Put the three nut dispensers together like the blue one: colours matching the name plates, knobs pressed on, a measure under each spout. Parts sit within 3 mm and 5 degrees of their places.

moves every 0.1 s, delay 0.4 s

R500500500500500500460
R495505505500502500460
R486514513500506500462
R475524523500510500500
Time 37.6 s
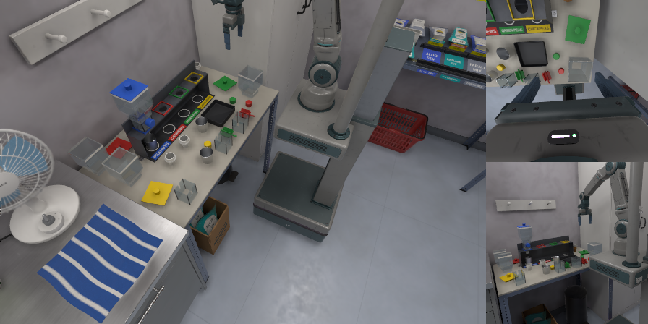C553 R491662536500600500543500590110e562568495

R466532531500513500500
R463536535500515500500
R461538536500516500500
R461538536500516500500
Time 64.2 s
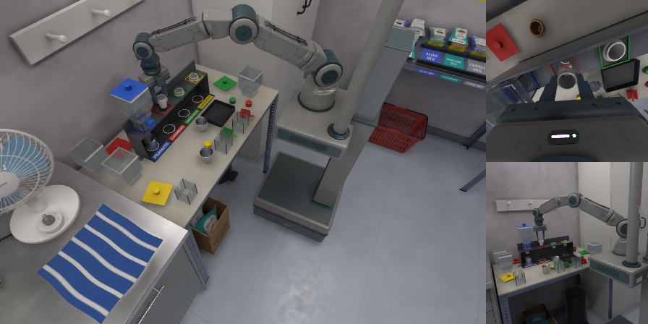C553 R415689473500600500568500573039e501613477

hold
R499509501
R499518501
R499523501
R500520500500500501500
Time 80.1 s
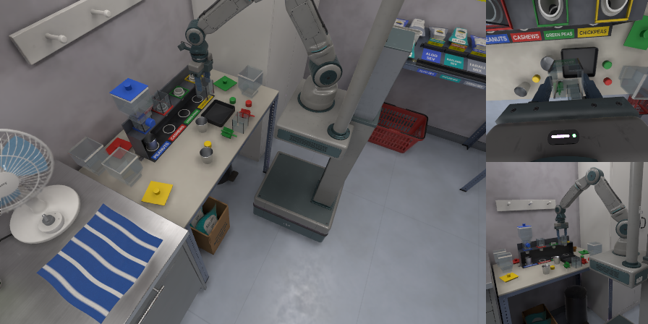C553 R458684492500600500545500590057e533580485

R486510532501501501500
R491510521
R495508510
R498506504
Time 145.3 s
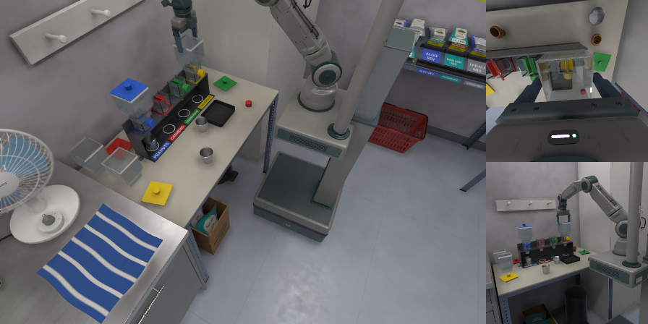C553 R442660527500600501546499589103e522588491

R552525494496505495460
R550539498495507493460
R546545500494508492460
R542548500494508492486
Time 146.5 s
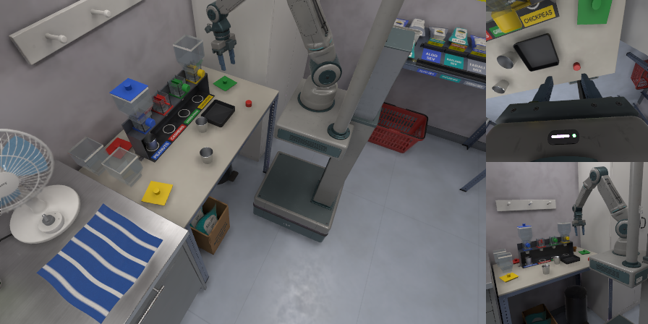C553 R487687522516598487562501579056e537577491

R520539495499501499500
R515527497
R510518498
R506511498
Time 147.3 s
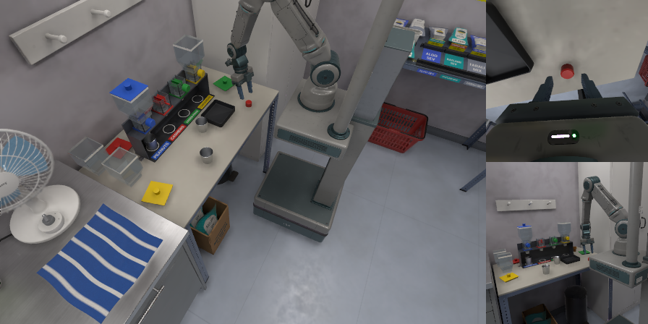C553 R506723518519597483565500576056e523588498

hold
R503510498500501500500
R505520495
R504523496
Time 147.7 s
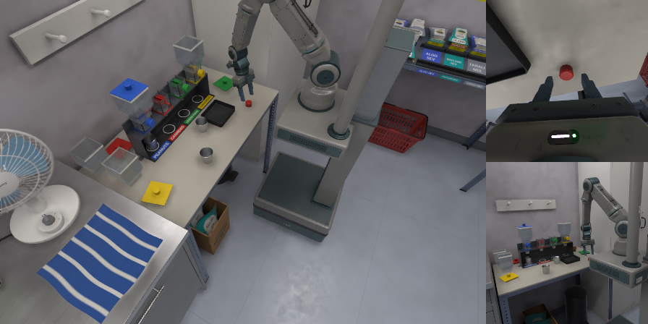C553 R507725518519597483565500576056e522589499

R503519497
R502512499
R501505499
hold
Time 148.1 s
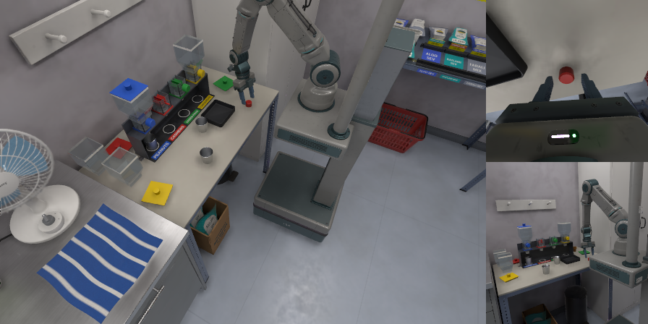C553 R508730517519597483565500576056e520591500

R500500500
R500500500500500500469
hold
R500500500
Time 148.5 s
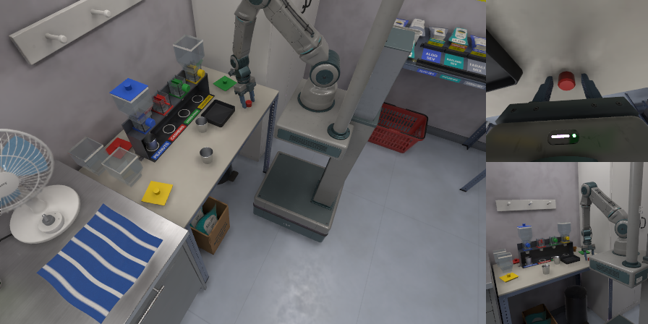C553 R509735516519597483565500576056e516595503

hold
hold
hold
R497486498501500502500
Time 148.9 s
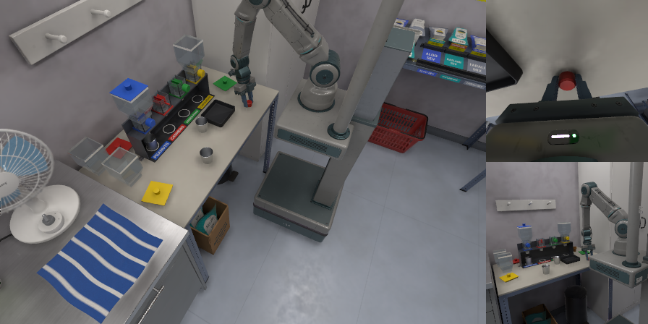C553 R509735516519597483565500576033e516595503

R490473494503499505500
R475471482507498513500
R460476472512497520500
R451478466514497524500
R449479464515496526500
R449479465516496527500
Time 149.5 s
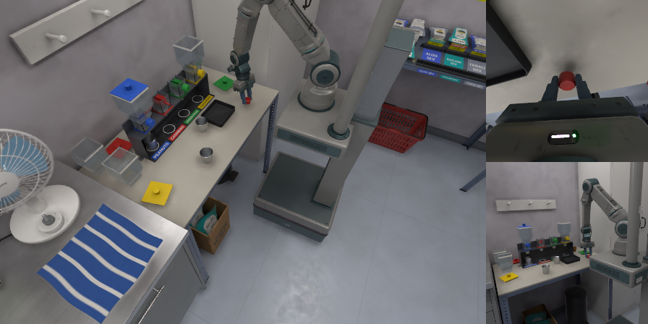C553 R506728514514598486565502576033e521590499

R449478465516496526500
R449476465516497526500e505502456
R449476465517497526500e501507456
R450475465518497526500
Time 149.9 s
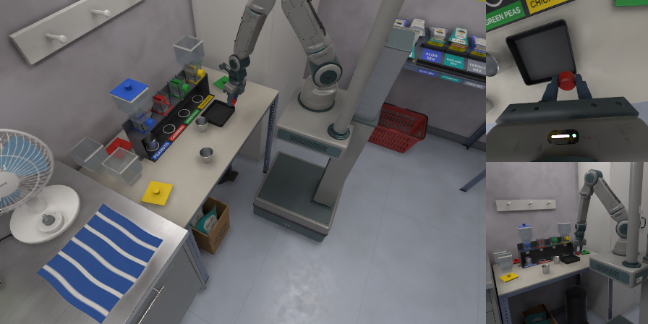C553 R485718500479597507559507581033e531581486

R450475464518497525500
R451474464518498525500
R452475465518498524500
R457478469516499521500
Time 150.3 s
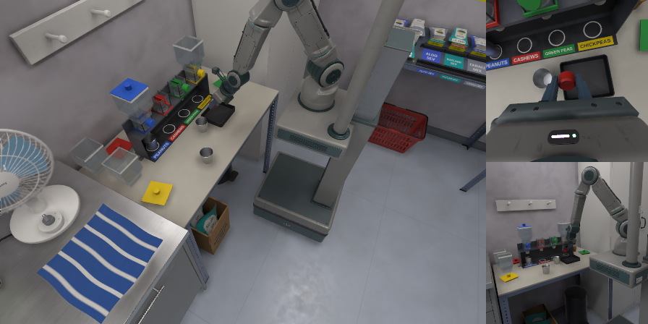C553 R464708484444579526552508585033e533581467

R463481475514499518500
R472486484510499513500
R479492492506499508500
R486496499503500504500
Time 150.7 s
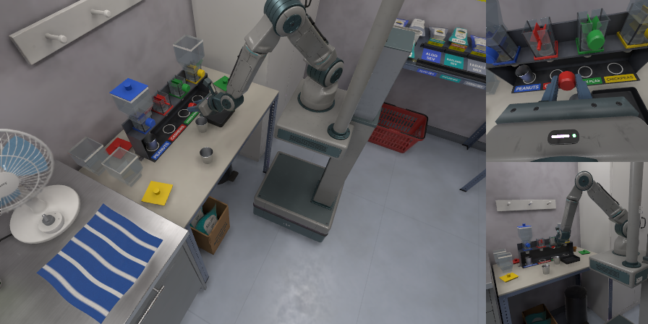C553 R444697469421546540547503588033e531590448

R492498502501500502500
R496499502
R498500502
hold
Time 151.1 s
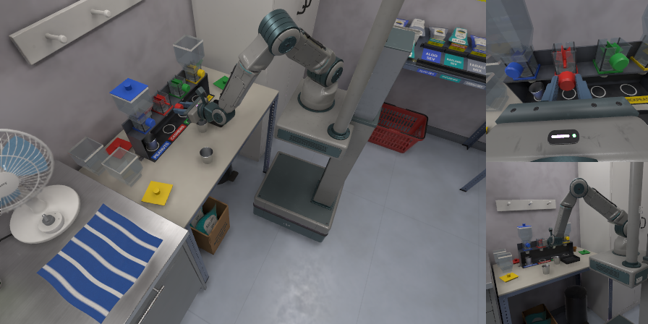C553 R432692463415527545546500589033e527599438

hold
hold
R492500504
R485499508500500499500
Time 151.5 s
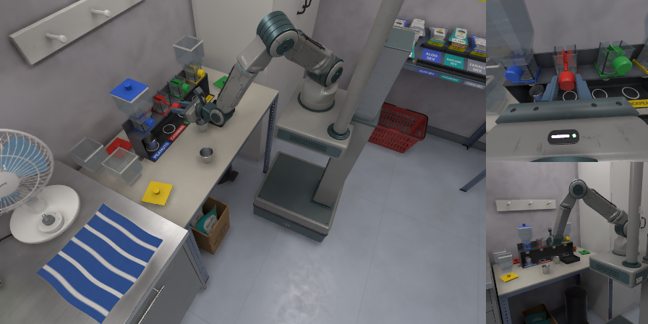C553 R431692464414526545546500589033e526601438

R483499509
R487499507
R490499506
R490500506
R490500505
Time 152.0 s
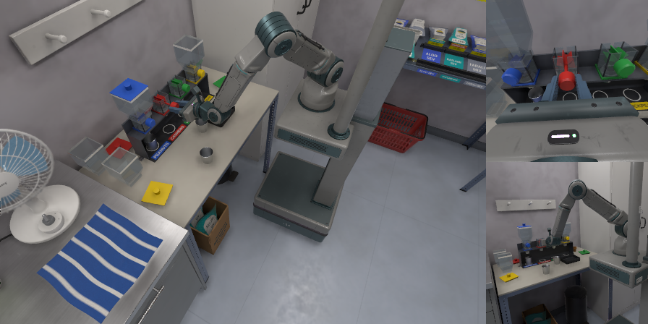C553 R427692465415526545546500589033e524602439

R490499505
R490499506
R490499506
R490500507500500501500
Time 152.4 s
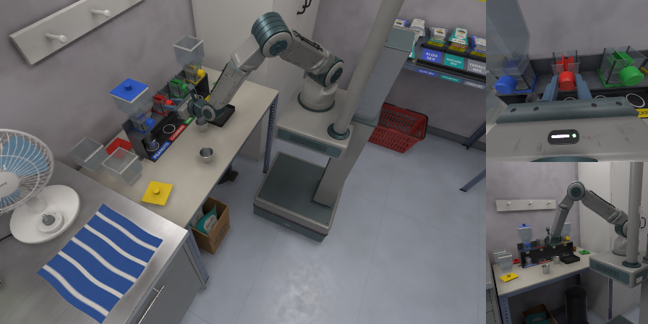C553 R422692468415527545546500589033e522603441

R491499508
hold
R491499507
hold
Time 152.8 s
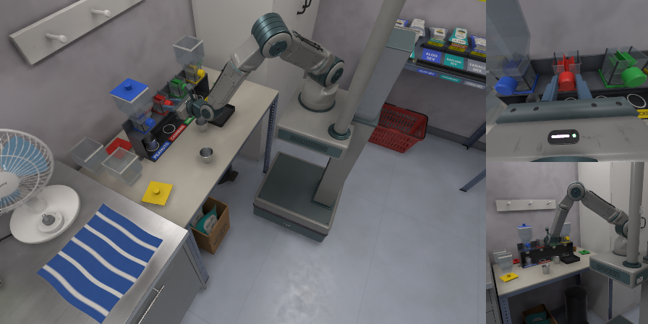C553 R422692467415527545546499589033e521603441

R492500506
R496499504
R501499502
R505499499
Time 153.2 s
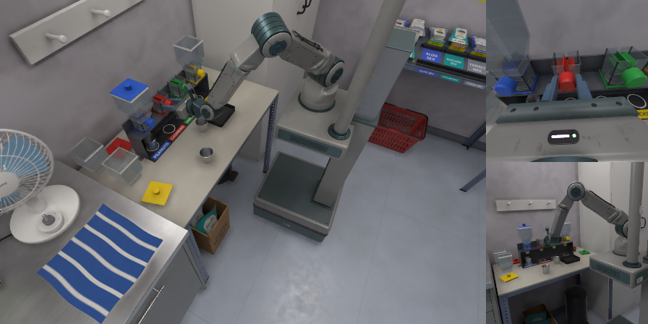C553 R422692468415527544546500589033e521603442

R507500498
R505500497
R502500498
R502500498
